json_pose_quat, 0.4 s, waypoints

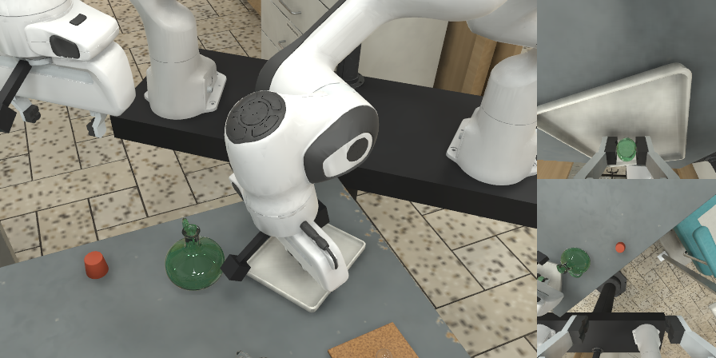R 609 -226 238, 0 0 -100, 0 -100 0, 80. L 547 68 23, -20 16 -97, -61 -79 0, 18. Camera 1066 188 643, -71 -23 -67, -31 95 0
{"right": {"position": [0.609, -0.226, 0.238], "rotation": [0.000, 1.000, 0.000, 0.000], "gripper": 0.080}, "left": {"position": [0.547, 0.068, 0.023], "rotation": [0.041, -0.938, 0.322, 0.122], "gripper": 0.018}}

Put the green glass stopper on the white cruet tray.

{"right": {"position": [0.610, -0.226, 0.238]}, "left": {"position": [0.547, 0.068, 0.021], "rotation": [0.041, -0.939, 0.322, 0.115], "gripper": 0.033}}
